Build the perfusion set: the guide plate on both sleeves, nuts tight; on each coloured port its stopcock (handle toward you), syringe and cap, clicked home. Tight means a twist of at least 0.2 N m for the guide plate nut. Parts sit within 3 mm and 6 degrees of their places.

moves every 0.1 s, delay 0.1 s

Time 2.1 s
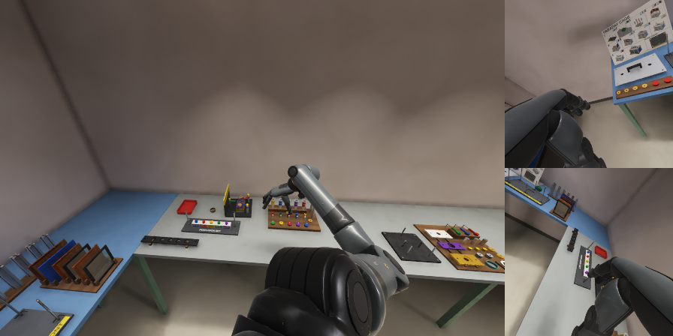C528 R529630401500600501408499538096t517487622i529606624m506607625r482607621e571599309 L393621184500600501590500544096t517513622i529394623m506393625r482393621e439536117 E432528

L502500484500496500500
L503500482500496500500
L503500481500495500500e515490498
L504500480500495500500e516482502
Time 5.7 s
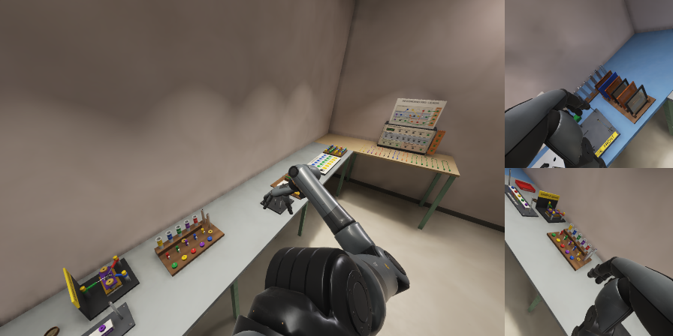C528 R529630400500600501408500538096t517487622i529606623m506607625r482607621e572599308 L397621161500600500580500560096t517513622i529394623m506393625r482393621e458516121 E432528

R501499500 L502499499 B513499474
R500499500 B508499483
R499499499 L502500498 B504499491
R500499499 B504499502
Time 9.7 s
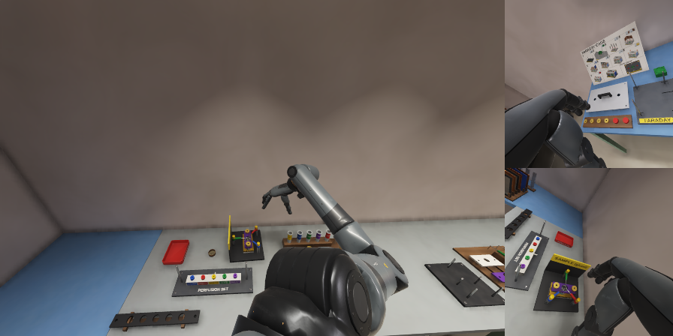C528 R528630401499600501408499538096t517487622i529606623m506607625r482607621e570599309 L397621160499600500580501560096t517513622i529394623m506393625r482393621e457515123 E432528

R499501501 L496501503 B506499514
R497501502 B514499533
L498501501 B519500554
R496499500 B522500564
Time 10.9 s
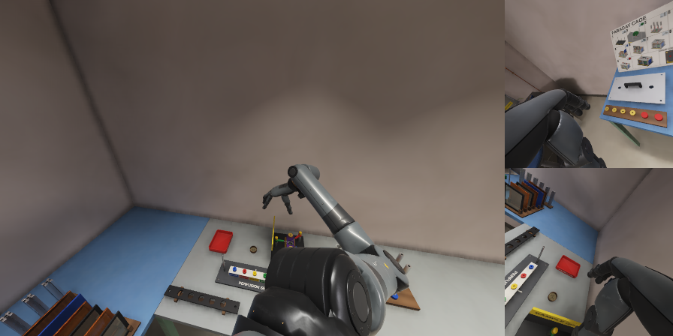C528 R528630400500600501408499538096t517487622i529606623m506607625r482607621e571599309 L397621160499600500580501560096t517513622i529394623m506393625r482393621e457515122 E432528

hold
R499500500
hold
hold
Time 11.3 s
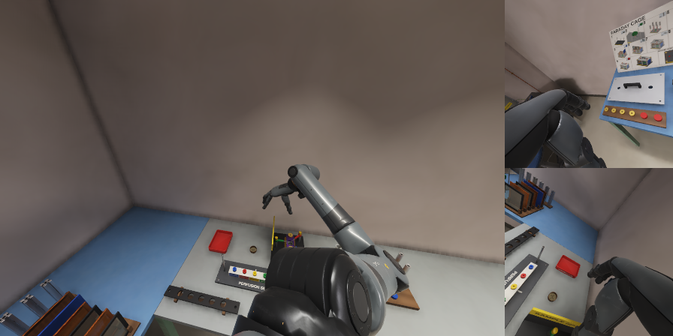C528 R529630400500600501408500538096t517487622i529606623m506607625r482607621e572599309 L397622160500600500580500560096t517513622i529394623m506393625r482393621e458515122 E432528

hold
hold
Rr500498500
Rr502475501
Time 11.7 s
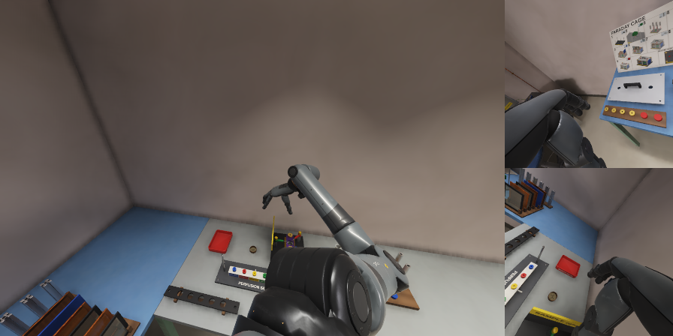C528 R529630400500600501408499538096t517487622i529606623m506607625r482606621e572599309 L397622160500600500580500560096t517513622i529394623m506393625r482393621e458515122 E432528

Rr505446485
Rr504442459
Rr502463447
Rr500487467
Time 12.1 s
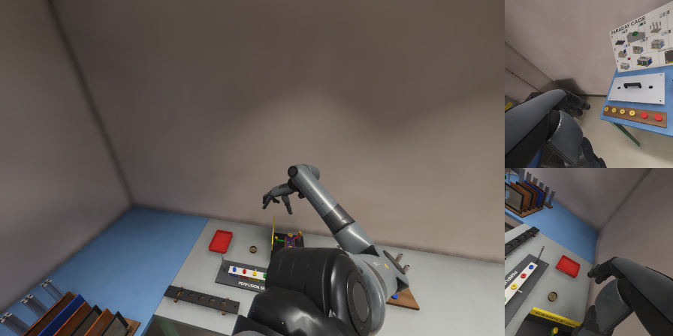C528 R529630400500600501408499538096t517487622i529606623m506607625r487541582e572599309 L397621160499600500580500560096t517513622i529394623m506393625r482393621e458515122 E432528

hold
Rr500500495
R500497500
R500488500r500501497
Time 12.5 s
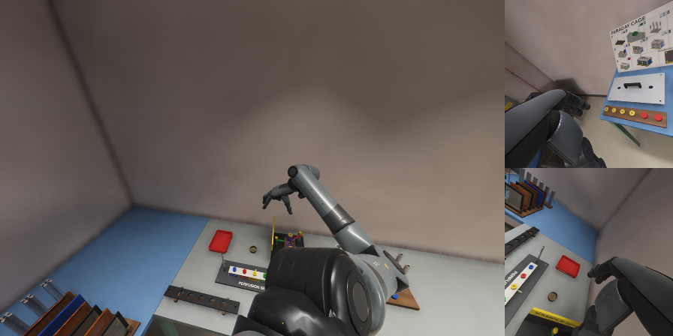C528 R529630400500600501408499538096t517487622i529606623m506607625r487540568e572599309 L397622160499600500580500560096t517513622i529394623m506393625r482393621e458515122 E432528

R500476500
R500464500
R500456500
R499452500
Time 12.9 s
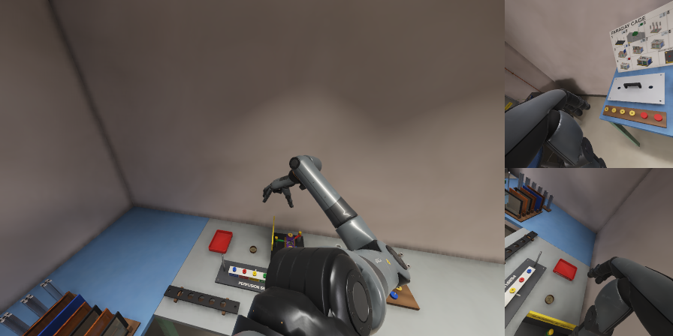C528 R529616400500600501408499538096t517487622i529606623m506607625r487540567e573595312 L397622160499600500580500560096t517513622i529394623m506393625r482393621e458515122 E432528

R500451500
R500453500
R499459501
R499469501
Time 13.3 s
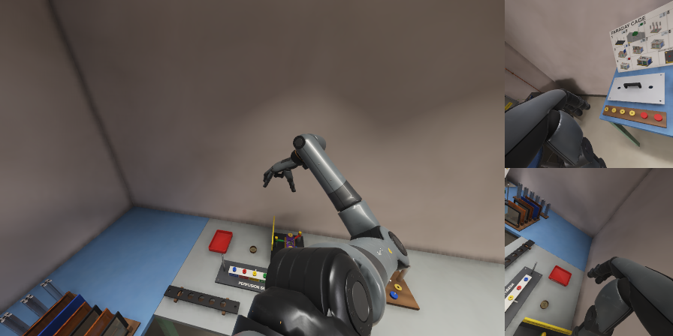C528 R529596400500600501408499538096t517487622i529606623m506607625r487540567e574588317 L397622160499600500580500560096t517513622i529394623m506393625r482393621e458515122 E432528

R500479500
R501490500
hold
R500500500
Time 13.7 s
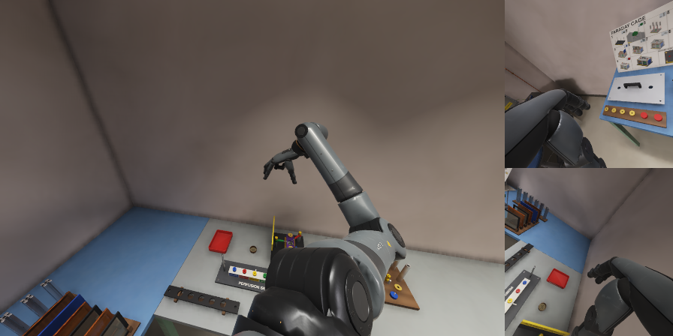C528 R529590400500600501408499538096t517487622i529606623m506607625r487540567e573586319 L397622160499600500580500560096t517513622i529394623m506393625r482393621e458515122 E432528

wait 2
R499500501
R498500501502499502500e502500498
R496500502505498503500e502502496
R494500503508496505500e501506494
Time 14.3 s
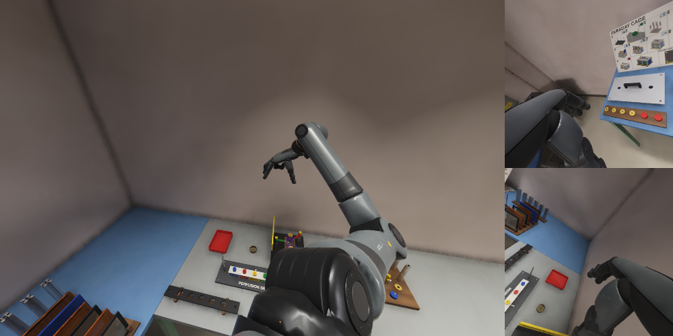C528 R528590401497600504407496537096t517487622i529606623m506607625r487540567e574586318 L397621160499600500580500560096t517513622i529394623m506393625r482393621e458515122 E432528

R491499505510496507500e500509493
R489498506513495508500e500510492
R488496507515495509500e500512490
R488494507518495510500e500514488
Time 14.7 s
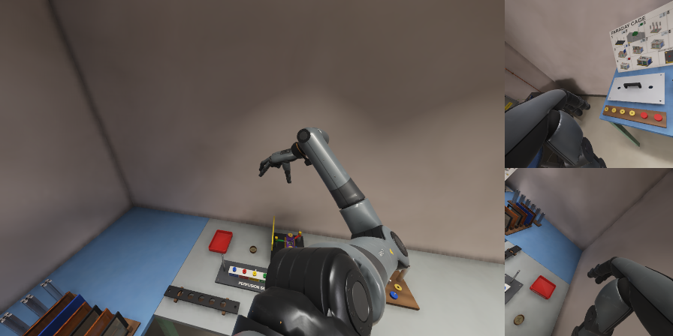C528 R523589404485596522406479528096t517487622i529606623m506607625r487540567e574590315 L397622160499600500580500560096t517513622i529394623m506393625r482393621e458515122 E432528

R487491507521496511500e499516486
R488488507523497512500e498518484
R489484508526498513500e497519483
R490480507528500513500e496520481
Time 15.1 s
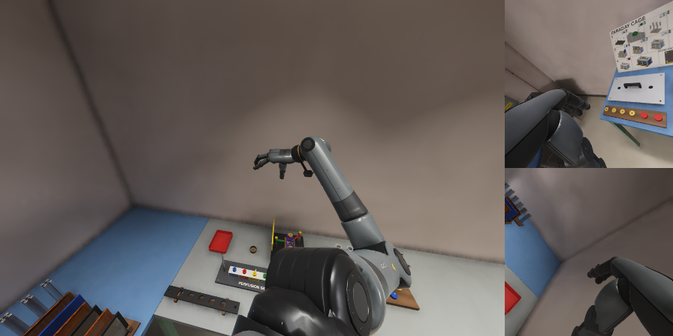C528 R518585408470583547410459515096t517487622i529606623m506607625r487540567e574595310 L397622160499600500580500560096t517513622i529394623m506393625r482393621e458515122 E432528

R494476506530502513500e495521479
R499472505531506514500e493521478
R505469504532510514500e491521476
R512467501532514513500e490521475
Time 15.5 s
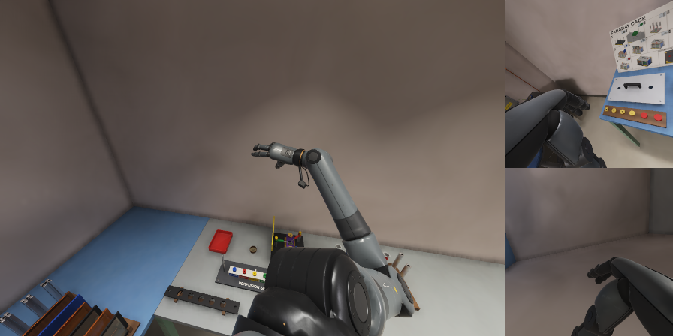C528 R516570412462541583421438494096t517487622i529606623m506607625r487540567e571606299 L397622160499600500580501560096t517513622i529394623m506393625r482393621e458515122 E432528

R522468499531518513500e489520474
R532470497528522514500e489518474
R543475496524527515500e489516474
R554483495520531515500e489514474
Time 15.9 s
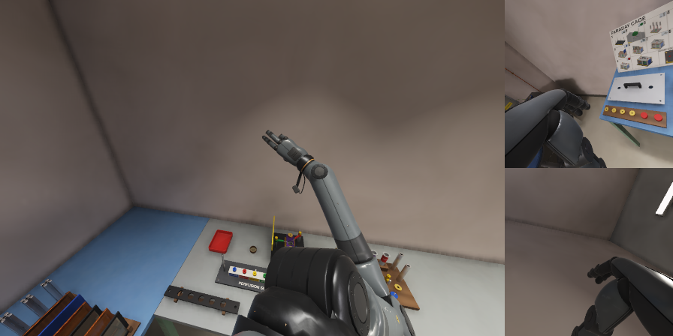C528 R528557411484501599431429489096t517487622i529606623m506607625r487540567e568612291 L397622160499600500580500560096t517513622i529394623m506393625r482393621e458515122 E432528

R565495494514534515500
R574509493507537516500e490509476
R579524489500540517500e493505476
R583540484492541517500e494504477
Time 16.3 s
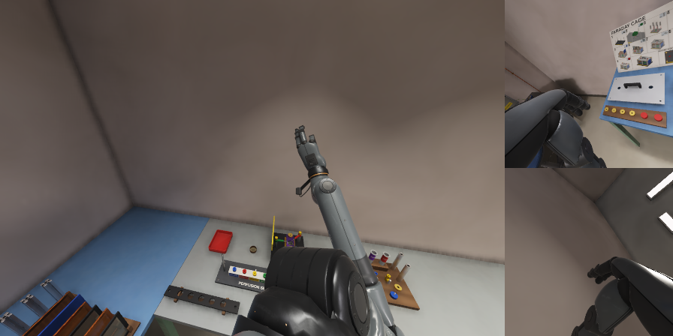C528 R563558407544489589452413513096t517487622i529606623m506607625r487540567e563617277 L397622160499600500580500560096t517513622i529394623m506393625r482393621e458515122 E432528

R583555477484541517500e494503478
R578566469478540517500e495501479
R571574459473538518500e494501481
R563575450471536520500e493502484
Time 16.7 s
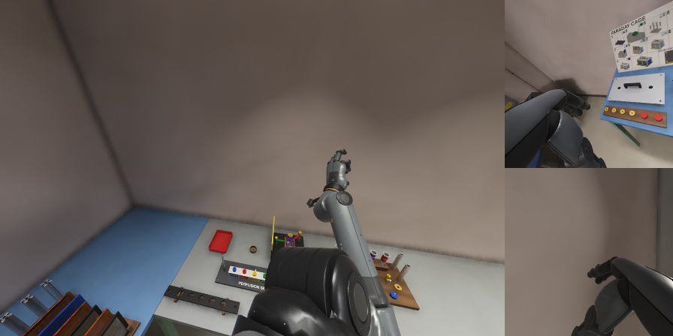C528 R594582395581521555488414550096t517487622i529606623m506607625r487540567e561618270 L397622160499600500580500560096t517513622i529394623m506393625r482393621e458515122 E432528

R556570442471534522500e492503490
R551557437475532526500e490506499
R547538439485531528500e488510510
R542519447497529526500e487511519
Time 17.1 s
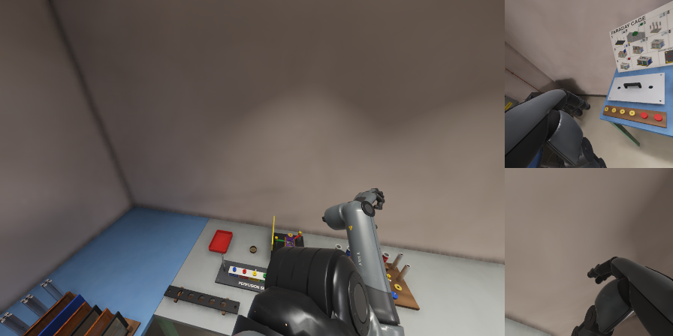C528 R618611368579561498545445570096t517487622i529606623m506607625r487540567e557619265 L397622160500600500580500560096t517513622i529394623m506393625r482393621e458515122 E432528

R536507457506526521500e486511523
R530505462511524518500e486510525
R525508464513523518500e486509524
R520512465513522517500e486508523
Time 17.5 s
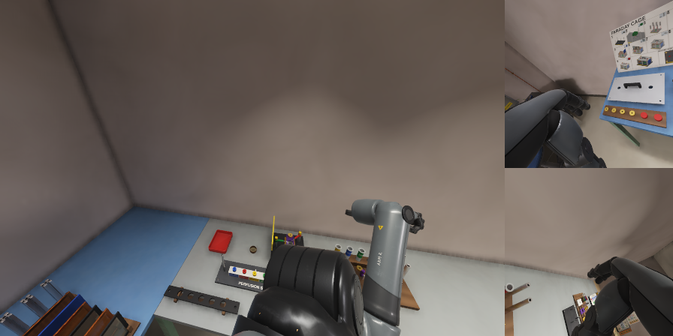C528 R632618346546586481585463538096t517487622i529606623m506607625r487540567e550625275 L397622160500600500580500560096t517513622i529394623m506393625r482393621e458515122 E432528

R514517465511520517500e486507521
R508521467510519517500e486506519
R503523471510517516500e487504517
R499525473509515515500e487504515
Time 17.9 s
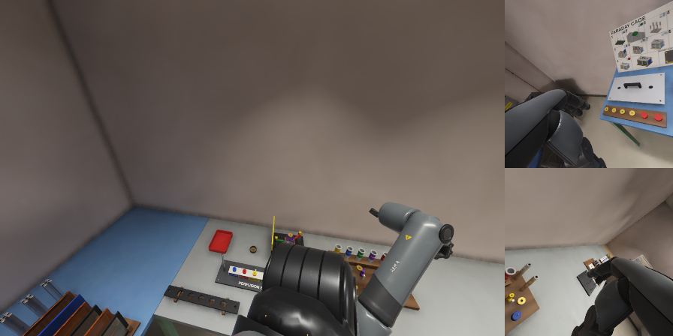C528 R635627332518598487598483507096t517487622i529606623m506607625r487540567e543627283 L397621160499600500580500560096t517513622i529394623m506393625r482393621e458515122 E432528

R496525476508513515500e488503514
R494523480507512513500e490502512
R493520484506510512500e491501510
R493518486505508510500e492501509
